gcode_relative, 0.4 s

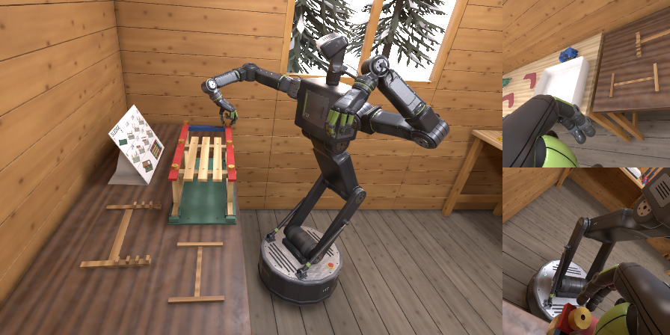R 350 -405 220, 0 1 -100, -87 49 0, 32, tips 15 23 125, 24 70 126, 7 70 126, -9 40 66, -21 39 60. L 364 400 480, 1 1 -100, -99 -17 -1, 33, tips 16 -23 124, 24 -71 126, 7 -71 125, -10 -40 66, -21 -39 60. Base. Camera 1078 1041 831, -47 -74 -48, -87 50 7

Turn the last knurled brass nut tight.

T1 G91 G1 X0.9 Y-0.2 Z0.3 A-0.1 B0.1 C28.7 S6.1
T1 M100 (thumb) 0.0 4.5 0.0
T1 M100 (index) 0.0 -5.1 0.1
T1 M100 (middle) 0.0 -5.1 0.1
T2 G91 G1 X-0.3 Y0.8 Z-0.2 A0.0 B0.0 C0.0 S32.7
